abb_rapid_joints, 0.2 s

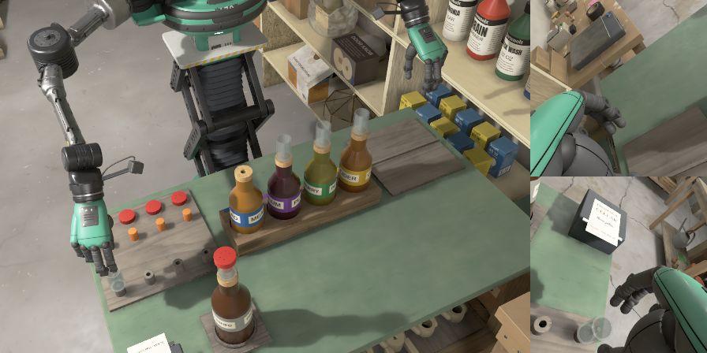R joints 82 60 -88 64 73 -48 26, 617 -486 137, -1 -1 -100, 96 -27 -1, 44, tips 15 17 125, 24 77 126, 6 76 126, -10 40 66, -22 39 60. L joints 99 76 -92 107 -109 64 -140, 521 341 257, 0 -1 -100, -100 -7 0, 53, tips 15 -13 124, 24 -80 126, 7 -81 125, -10 -40 66, -22 -40 59. Torso joints 340. Base. Camera 1367 -437 1043, -65 27 -71, 41 91 -3
T_ROB_R: MoveAbsJ [81.7,60.2,-87.6,63.6,72.5,-48.0,26.1], vmax, fine, tool0;
T_ROB_R: g_MoveTo 44.1;
T_ROB_R: Set_thumb [15.2,17.3,124.6];
T_ROB_R: Set_index [24.2,76.5,125.5];
T_ROB_R: Set_middle [6.2,76.5,125.5];
T_ROB_R: Set_ring [-9.7,40.3,65.9];
T_ROB_R: Set_little [-21.5,39.3,59.6];
T_ROB_L: MoveAbsJ [99.3,75.8,-91.5,107.3,-109.2,64.4,-140.1], vmax, fine, tool0;
T_ROB_L: g_MoveTo 52.8;
T_ROB_L: Set_thumb [15.3,-12.7,124.5];
T_ROB_L: Set_index [23.6,-80.4,125.6];
T_ROB_L: Set_middle [6.6,-80.6,125.4];
T_ROB_L: Set_ring [-9.7,-40.2,66.1];
T_ROB_L: Set_little [-21.8,-39.6,59.2];
Set_torso [340.3];
Set_base [0.0,0.0,0.0];

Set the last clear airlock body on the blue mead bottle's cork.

T_ROB_R: MoveAbsJ [81.2,60.1,-87.5,62.6,72.5,-47.4,25.8], vmax, fine, tool0;
T_ROB_R: Set_thumb [15.3,17.9,124.6];
T_ROB_R: Set_ring [-9.8,39.9,66.3];
T_ROB_R: Set_little [-21.4,38.6,58.9];
T_ROB_L: g_MoveTo 52.7;
T_ROB_L: Set_thumb [15.2,-12.8,124.5];
T_ROB_L: Set_index [23.5,-80.7,125.6];
T_ROB_L: Set_middle [6.7,-80.8,125.5];
T_ROB_L: Set_ring [-9.8,-39.9,65.6];
T_ROB_L: Set_little [-21.7,-39.6,59.2];
